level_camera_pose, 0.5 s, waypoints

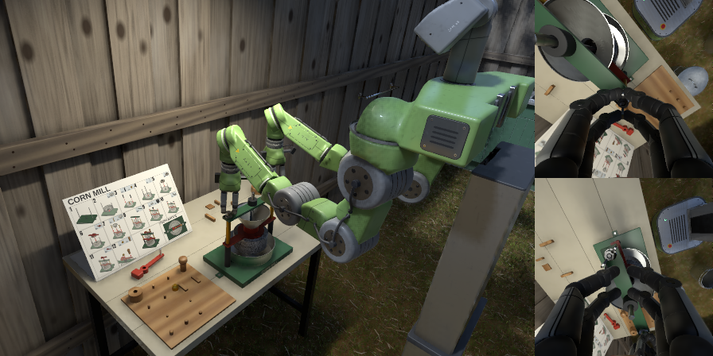R 60 641 1198, 0 100 0, 51 0 -86, 9, tips 18 -13 147, 18 12 147, -18 13 147, -18 -12 147. L -79 673 1055, 0 100 1, 6 1 -100, 0, tips 19 5 146, 18 -8 146, -18 -8 145, -18 5 146. Base. Camera 932, 3 46 89, 100 -7 0
R515660550500600500551500414009t500500500i500500500m500500500r500500500 L480668514500600501506501400000t500500500i500500500m500500500r500500500 B500500500

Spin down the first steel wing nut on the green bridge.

R515668550499600500551500414009 L480664515500600501506501400003t500504500i500497501m500497500r500503500
